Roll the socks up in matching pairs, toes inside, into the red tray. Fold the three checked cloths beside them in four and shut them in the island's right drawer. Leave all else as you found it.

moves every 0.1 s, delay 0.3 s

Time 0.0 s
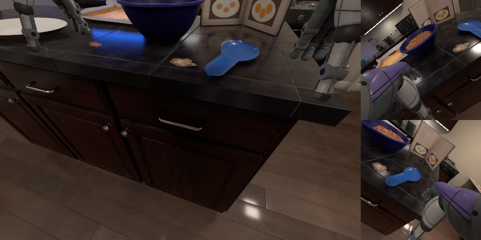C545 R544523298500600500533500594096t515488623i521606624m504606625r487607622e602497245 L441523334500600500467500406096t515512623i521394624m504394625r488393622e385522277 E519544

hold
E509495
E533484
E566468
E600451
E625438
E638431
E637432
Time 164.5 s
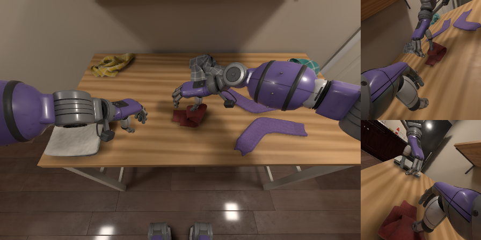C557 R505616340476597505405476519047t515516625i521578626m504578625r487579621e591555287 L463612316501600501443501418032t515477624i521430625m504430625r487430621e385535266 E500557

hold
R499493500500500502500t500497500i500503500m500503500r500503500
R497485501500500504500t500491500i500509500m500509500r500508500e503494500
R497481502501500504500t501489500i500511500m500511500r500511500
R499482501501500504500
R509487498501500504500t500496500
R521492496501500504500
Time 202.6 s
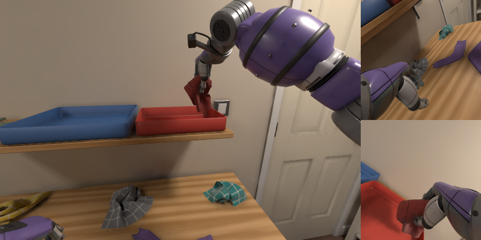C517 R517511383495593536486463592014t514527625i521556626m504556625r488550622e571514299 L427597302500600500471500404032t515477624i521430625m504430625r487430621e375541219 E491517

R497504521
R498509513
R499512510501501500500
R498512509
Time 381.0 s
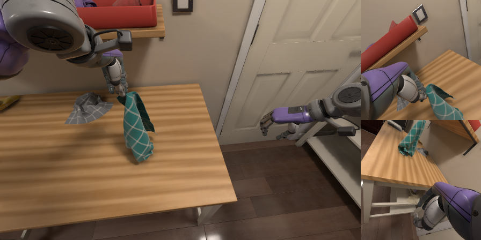C549 R584610329500600499413500549029t515525624i521569625m504569625r488570621e623532255 L463560328500600502510502401000t515462625i520448626m504454623r488453622e396522273 E494549

hold
hold
hold
hold
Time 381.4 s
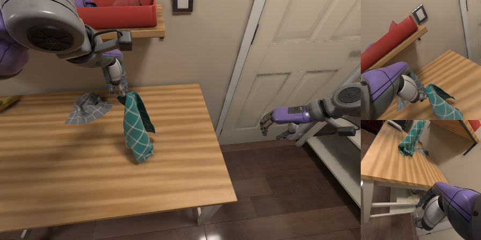C549 R584610329500600499413500549029t515525624i521569625m504569625r488570621e623532255 L463560328500600502510502401000t515462625i520448626m504454623r488453622e396522273 E494549

hold
hold
hold
hold
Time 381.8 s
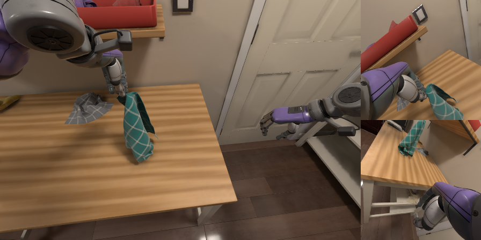C549 R584610329500600499413500549029t515525624i521569625m504569625r488570621e623532255 L463560328500600502510502401000t515462625i520448626m504454623r488453622e396522273 E494549

hold
hold
hold
hold
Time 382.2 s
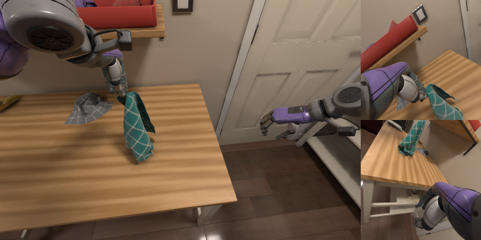C549 R584610329500600499413500549029t515525624i521569625m504569625r488570621e623532255 L463560328500600502510502401000t515462625i520448626m504454623r488453622e396522273 E494549

hold
hold
R492496500499504505500t500495500i500505500m500505500r500505500 L499498501500498500500
R483492500497507510500t500494500i500506500m500506500r500506500 L498496501500497500500
R480491500496509512500 L498494501500496500500
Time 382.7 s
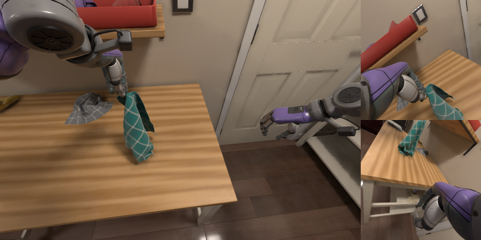C549 R584610329500600499413500549029t515525624i521569625m504569625r488570621e623532255 L463560328500600502510502401000t515462625i520448626m504454623r488453622e396522273 E494549

R479491501497509513500 L497494502500496500500
R480491500497510513500 L497495502500496500500
R479492499496509513500 L497495502500496500500
R479491499496509513500 L498494502500496500500
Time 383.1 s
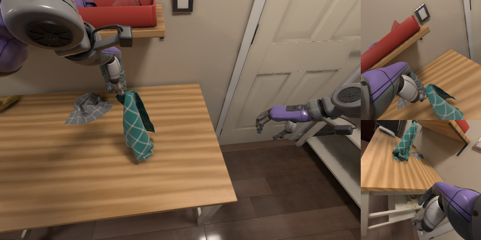C549 R577607329486599496419491558040t515519624i521575625m504575625r488575621e623533255 L462558329500600502515502401000t515462625i520448626m504454623r488453622e396521274 E494549

R479492500497509512500 L498495502500496500500
R479491500497510513500 L498495501500496500500
R480492500497510513500 L498495501500496500500
R480492499496510513500 L497494502500496500500
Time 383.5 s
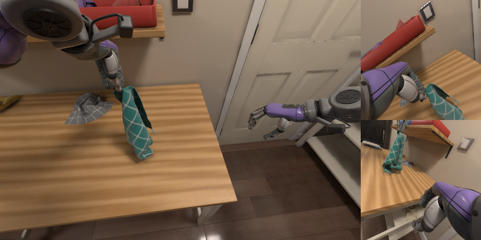C549 R567603329468594494430480569041t515519624i521575625m504575625r488575621e624533254 L461556329500600502520502402000t515462625i520448626m504454623r488453622e397520274 E494549

R479492499497509513500 L497494502500496500500
R479491499497509513500 L497495502500496500500
R480492499497508512500 L498496501500496500500
R482493499497507510500 L498496501500497501500
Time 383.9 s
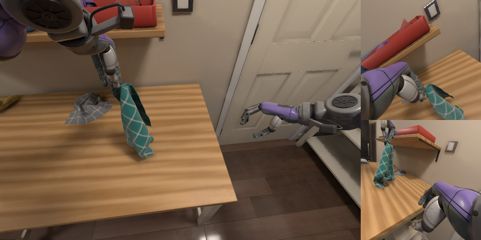C549 R558600329450587495445473579041t515519624i521575625m504575625r488575621e624534253 L460554330500600502526502403000t515462625i520448626m504454624r488453622e398519275 E494549

R485495500498506509500 L498496501500498501500
R487496500498506508500 L498497501500498500500
R487496499498506508500 L499497501500497500500
R486494499498506508500 L499496501500497500500
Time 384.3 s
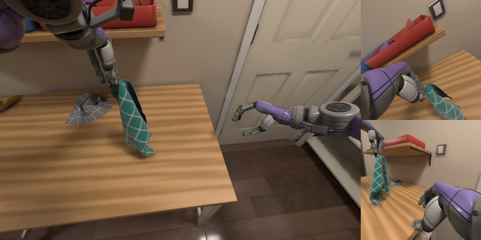C549 R550596328437578498459469586041t515519624i521575625m504575625r488575621e624536252 L459552331499600502531502405000t515462625i520448626m504454624r488453622e399518275 E494549

R485494499498506509500 L499496501500497500500
R483496500497507510500 L498496502500497500500
R481499502497509511500 L498496502500497500500
R480501503497510513500 L498496501500497500500
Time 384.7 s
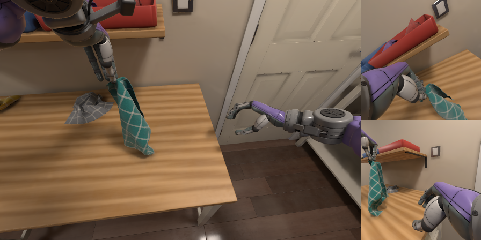C549 R544594328429570502470467590041t515519624i521575625m504575625r488575621e624542250 L458551331499600501534502406000t515462625i520448626m504454624r488453622e399517276 E494549

R480502502497509513500 L498496501500497500500
R480502502497509512500 L498496501500497500500
R479501502496509512500 L498496501500496500500
R479502502496510513500 L497496501500496500500
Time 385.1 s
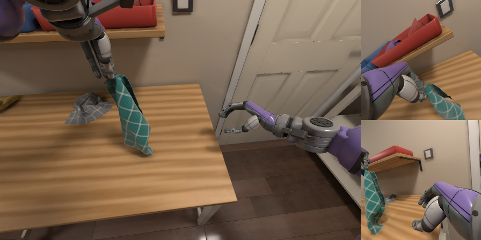C549 R536593329418557508487468594041t515519624i521575625m504575625r488575621e622554247 L457549332499600501538502408000t515462625i520448626m504454624r488453622e400516276 E494549

R479502503497510513500 L498496501500497500500
R479502502497509513500e481535493 L498496501500497500500
R479501502497509512500 L498496501500496500500
R478502502496509512500 L498496501500496500500e502493500
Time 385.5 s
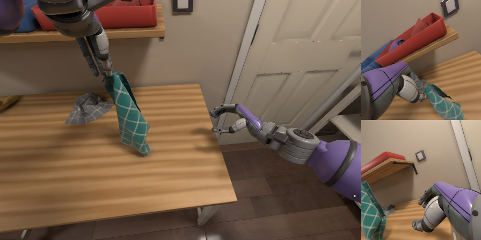C549 R527593330411542517505472596041t515519624i521575625m504575625r488575621e615569244 L456547332499600501543502410000t515462625i520448626m504454624r488453622e401516277 E494549

R478502502496510512500e475531493 L498496501500497500500e501490498
R478502502497510513500e473531493 L498496501500497500500e501490498
R478502501497509513500e471530494 L498496501500497500500e502491499
R478501502497509513500e468529492 L498496501500496500500e502491499
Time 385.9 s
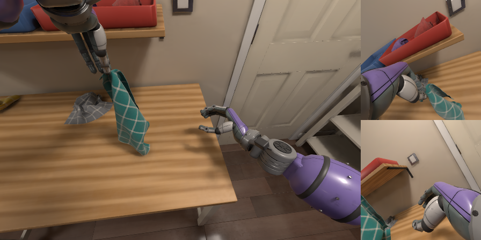C549 R518593332408527527522480595041t515519624i521575625m504575625r488575621e606582242 L456546333499600501548502412000t515462625i520448626m504454624r488453622e401513277 E494549

R478501502496509512500e463529490 L498496501500496500500e502491498
R478502502496509512500e459528487 L497496501500497500500e502491498
R478502502497510512500e455527485 L497496502500497500500e502491498
R483501501498508509500e464519488 L498497501500497500500e502493499
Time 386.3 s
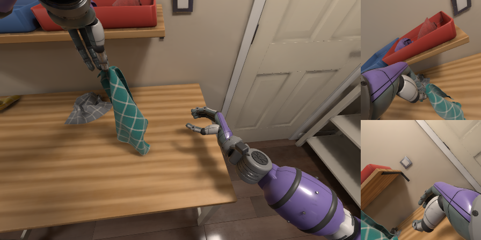C549 R509593333409512539538490592041t515519624i521575625m504575625r488575621e593594239 L455544333499600501552501415000t515462625i520448626m504454624r488453622e402509276 E494549

Re483508494
R499500500
R500500500500500501500
hold
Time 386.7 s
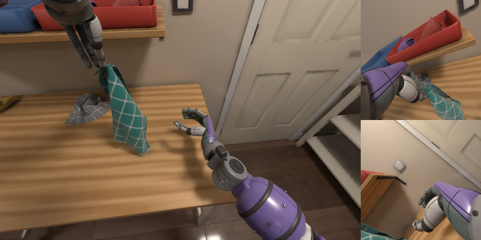C549 R501593334413500549549500587041t515519624i521575625m504575625r488575621e579602234 L454543333499600501556501417000t515462625i520448626m504454624r488453622e403507276 E494549

R500500500
hold
hold
hold
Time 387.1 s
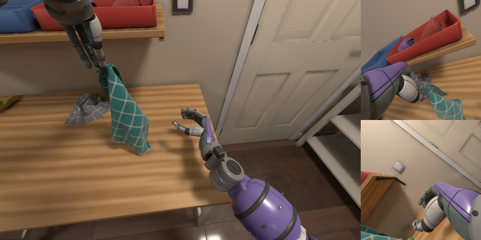C549 R501593334413500549549500587041t515519624i521575625m504575625r488575621e578603234 L454543333499600501556501417000t515462625i520448626m504454624r488453622e403507276 E494549

hold
hold
hold
hold
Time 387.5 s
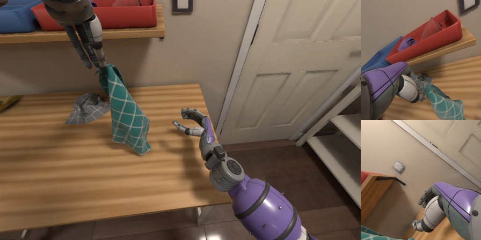C549 R501593334413500549549500587041t515519624i521575625m504575625r488575621e579602234 L454543333499600501556501417000t515462625i520448626m504454624r488453622e403507276 E494549

hold
hold
hold
hold
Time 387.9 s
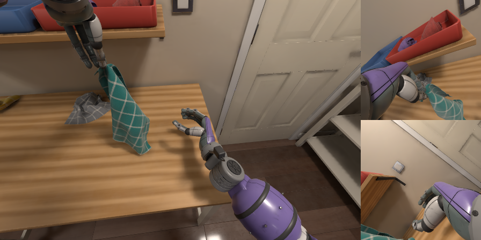C549 R501593334413500549549500587041t515519624i521575625m504575625r488575621e579602234 L454543333499600501556501417000t515462625i520448626m504454624r488453622e403507276 E494549

hold
hold
hold
hold
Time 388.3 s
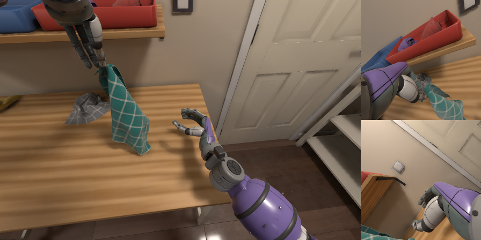C549 R501593334413500549549500587041t515519624i521575625m504575625r488575621e579602234 L454543333499600501556501417000t515462625i520448626m504454624r488453622e403507276 E494549

hold
hold
hold
hold
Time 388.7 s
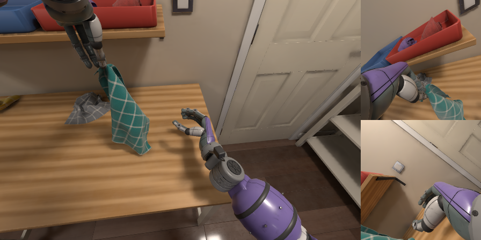C549 R501593334413500549549500587041t515519624i521575625m504575625r488575621e579602234 L454543333499600501556501417000t515462625i520448626m504454624r488453622e403507276 E494549

hold
hold
hold
hold
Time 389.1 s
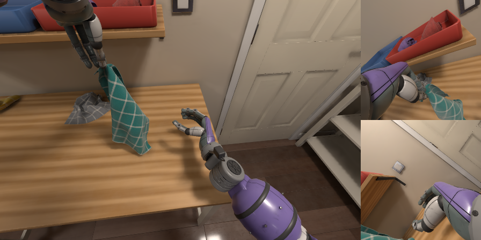C549 R501593334413500549549500587041t515519624i521575625m504575625r488575621e579602234 L454543333499600501556501417000t515462625i520448626m504454624r488453622e403507276 E494549

hold
hold
hold
hold
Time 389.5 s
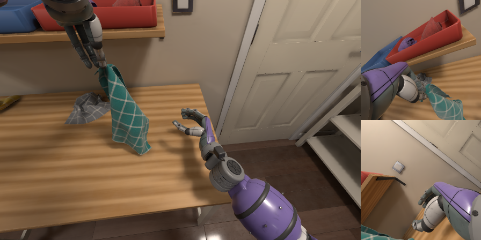C549 R501593334413500549549500587041t515519624i521575625m504575625r488575621e579602234 L454543333499600501556501417000t515462625i520448626m504454624r488453622e403507276 E494549

R502501503500497500500 L507500502500503500500
R504502506500495500500 L515500504500506500500
R506502508500494500500 L520500505500508500500
R507502508500494500500 L519500505500508500500
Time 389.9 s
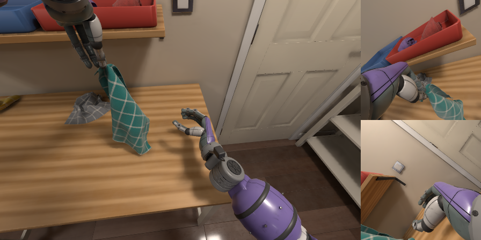C549 R501593334412500548548500588041t515519624i521575625m504575625r488575621e580602234 L455543334499600501554501416000t515462625i520448626m504454624r488453622e403507276 E494549

R506502508500494499500 L518500505500508500500
R506502508500494500500 L518500505500508500500
R506503508500494500500 L519500505501509500500
R506502508500494500500 L519499505501508499500
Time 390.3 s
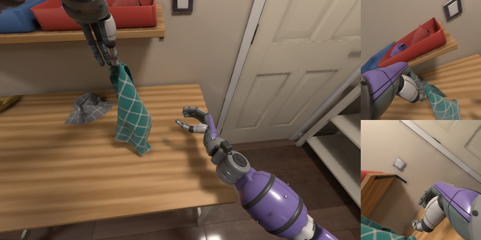C549 R503594337408500540540500592041t515519624i521575625m504575625r488575621e585599239 L463543336499600501545501410000t515462625i520448626m504454623r488453622e407507279 E494549

R506501508500494500500 L518499505500508499500
R506502508500494500500 L518500505500508500500e509497505
R506502508500494500500 L518501505500508500500
R505502507500494499500 L517500504500507500500
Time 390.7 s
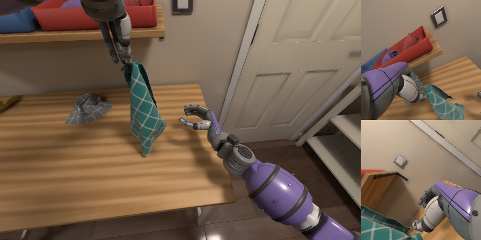C549 R506595340405500532532500595041t515519624i521575625m504575625r488575621e589596244 L470543338500600502533502406000t515462625i520448626m504454623r488453622e411507282 E494549

R503501504 L511500502500505500500
L504500501
R500501500
hold
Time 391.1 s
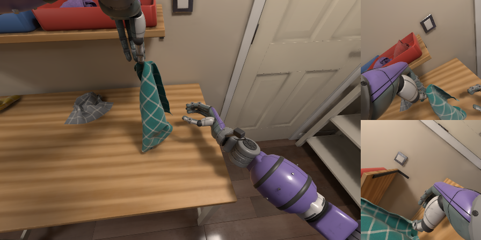C549 R507596343403500525525500597041t515519624i521575625m504575625r488575621e591594247 L477543339499600501524502403000t515462625i520448626m504454623r488453622e414506284 E494549

L500500500
hold
hold
hold
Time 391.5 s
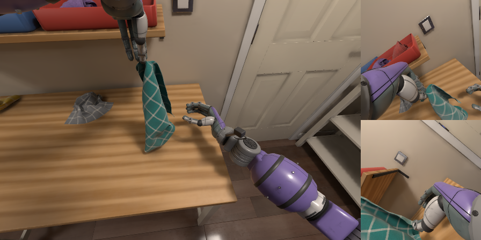C549 R508596343403500525525500597041t515519624i521575625m504575625r488575621e591594247 L477543339499600502523502403000t515462625i520448626m504454623r488453622e414506284 E494549

hold
hold
hold
hold
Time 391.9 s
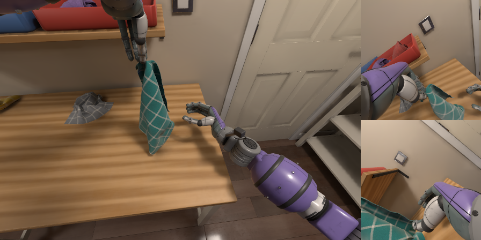C549 R508596343403500525525500597041t515519624i521575625m504575625r488575621e591594248 L477543339499600502523502403000t515462625i520448626m504454623r488453622e414506284 E494549

hold
hold
hold
hold
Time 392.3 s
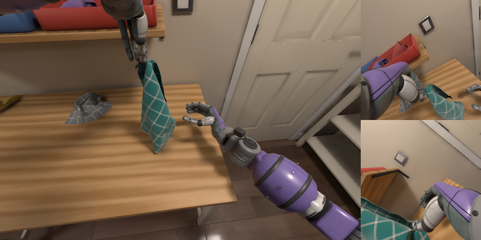C549 R508596343403500525525500597041t515519624i521575625m504575625r488575621e591594247 L477543339499600502523502403000t515462625i520448626m504454623r488453622e414506284 E494549

hold
hold
hold
hold
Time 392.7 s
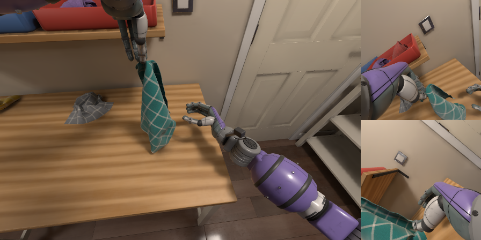C549 R508596343403500525525500597041t515519624i521575625m504575625r488575621e591594247 L477543339499600502523502403000t515462625i520448626m504454623r488453622e414506284 E494549

hold
hold
hold
hold
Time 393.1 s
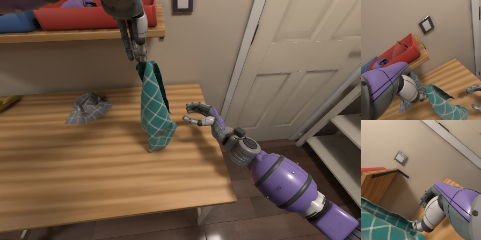C549 R508596343403500525525500597041t515519624i521575625m504575625r488575621e591594247 L477543339499600502523502403000t515462625i520448626m504454623r488453622e414506284 E494549

hold
hold
hold
hold
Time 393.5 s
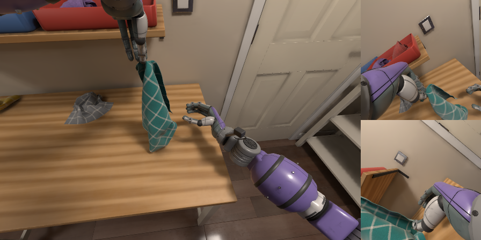C549 R508596343403500525525500597041t515519624i521575625m504575625r488575621e591594247 L477543339499600502523502403000t515462625i520448626m504454623r488453622e414506284 E494549

hold
hold
hold
hold
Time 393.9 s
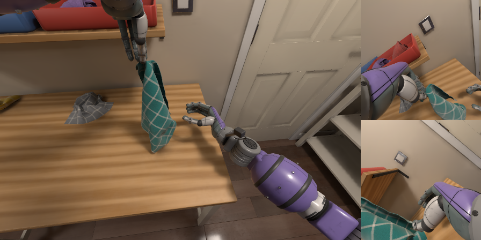C549 R508596343403500525525500597041t515519624i521575625m504575625r488575621e591594247 L477543339499600502523502403000t515462625i520448626m504454623r488453622e414506284 E494549

hold
hold
hold
hold
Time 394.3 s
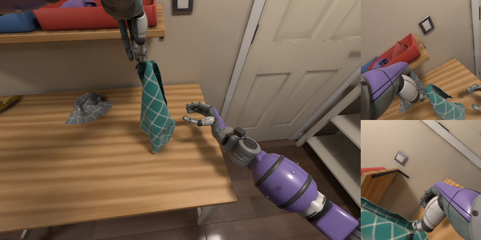C549 R508596343403500525525500597041t515519624i521575625m504575625r488575621e591594247 L477543339499600502523502403000t515462625i520448626m504454623r488453622e414506284 E494549

hold
R496500505500497500500
R491500510500493500500
R489500514500492500500
R489501513500492500500e492497520
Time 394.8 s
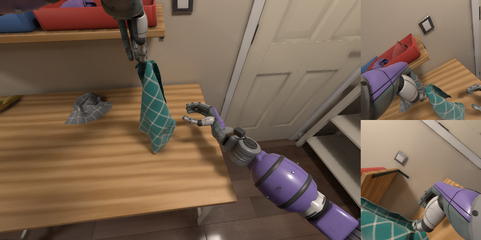C549 R507596343403500525525500597041t515519624i521575625m504575625r488575621e591594249 L477543339499600502523502403000t515462625i520448626m504454623r488453622e414506284 E494549

R488500513500492500500e490498519
R488500512500492500500
R489501513500493500500
R489501512500493500500
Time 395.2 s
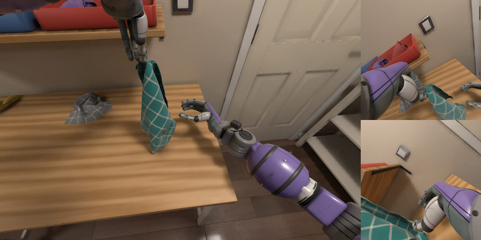C549 R503596348401500513513500599041t515519624i521575625m504575625r488575621e588592257 L477543339499600502523502403000t515462625i520448626m504454623r488453622e414506284 E494549

R488500508
R487500504
R486501501
R486501500
